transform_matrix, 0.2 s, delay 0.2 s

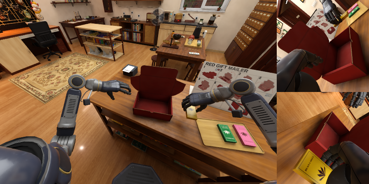R 457 -247 937, 13 -2 -99, 7 100 -1, 47, tips 16 14 125, 21 76 125, 4 76 125, -13 75 121, -28 71 109. L 478 170 973, 30 -29 -91, -24 90 -37, 96, tips 16 11 123, 21 -102 125, 4 -104 126, -13 -105 122, -28 -103 103. Base. Camera 113 11 1392, 69 10 -71, 14 -99 0
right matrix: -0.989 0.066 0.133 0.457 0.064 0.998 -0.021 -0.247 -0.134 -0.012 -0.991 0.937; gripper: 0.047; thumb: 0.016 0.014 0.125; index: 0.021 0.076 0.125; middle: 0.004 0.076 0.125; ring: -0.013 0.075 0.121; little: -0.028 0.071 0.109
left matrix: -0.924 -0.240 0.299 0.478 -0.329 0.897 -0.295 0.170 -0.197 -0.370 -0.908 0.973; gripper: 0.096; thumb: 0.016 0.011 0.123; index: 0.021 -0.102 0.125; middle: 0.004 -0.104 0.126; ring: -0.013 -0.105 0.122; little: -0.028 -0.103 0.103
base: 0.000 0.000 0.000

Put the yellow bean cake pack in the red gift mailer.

right matrix: -0.987 0.077 0.138 0.509 0.075 0.997 -0.018 -0.152 -0.139 -0.008 -0.990 0.936; gripper: 0.032; thumb: 0.017 0.038 0.120; index: 0.021 0.064 0.123; middle: 0.004 0.068 0.124; ring: -0.013 0.072 0.121; little: -0.027 0.071 0.109
left matrix: -0.924 -0.239 0.300 0.478 -0.329 0.897 -0.296 0.170 -0.198 -0.371 -0.907 0.973; thumb: 0.016 0.011 0.124; index: 0.021 -0.105 0.125; little: -0.028 -0.104 0.103
